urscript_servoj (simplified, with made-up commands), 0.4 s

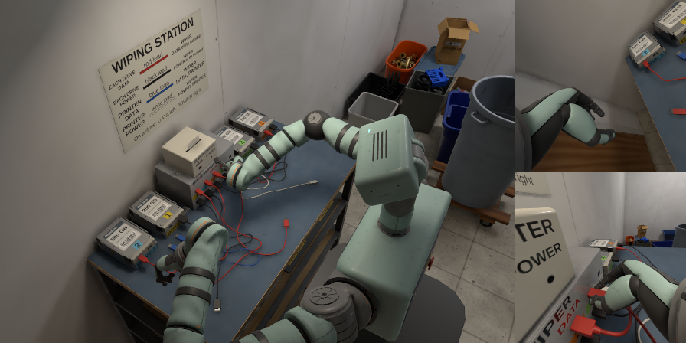R joints 89 35 -99 80 76 -108 -139, 641 -188 90, 76 -1 -65, -4 -100 -3, 3, tips 11 29 104, 13 52 106, 6 37 53. L joints 68 83 -45 132 112 -130 128, 421 314 232, -8 16 -98, -91 -42 0, 16, tips 13 -19 104, 13 -59 105, 6 -36 62. Torso joints 287. Base. Camera -25 628 1132, 38 -59 -71, -84 -54 0
right: servoj([1.5539, 0.6120, -1.7324, 1.3897, 1.3310, -1.8858, -2.4309])
right: rq_move(244)
right: set_thumb([0.011, 0.029, 0.104])
right: set_index([0.013, 0.052, 0.106])
right: set_middle([0.006, 0.037, 0.053])
left: servoj([1.1884, 1.4539, -0.7882, 2.2954, 1.9614, -2.2774, 2.2270])
left: rq_move(204)
left: set_thumb([0.013, -0.019, 0.104])
left: set_index([0.013, -0.059, 0.105])
left: set_middle([0.006, -0.036, 0.062])
set_torso([0.287])
set_base([0.000, 0.000, 0.0000])

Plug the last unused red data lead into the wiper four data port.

right: servoj([1.5537, 0.6128, -1.7328, 1.3918, 1.3308, -1.8855, -2.4302])
right: rq_move(217)
right: set_thumb([0.012, 0.021, 0.104])
right: set_index([0.013, 0.060, 0.106])
right: set_middle([0.006, 0.037, 0.055])
left: set_index([0.012, -0.059, 0.105])
left: set_middle([0.006, -0.037, 0.062])
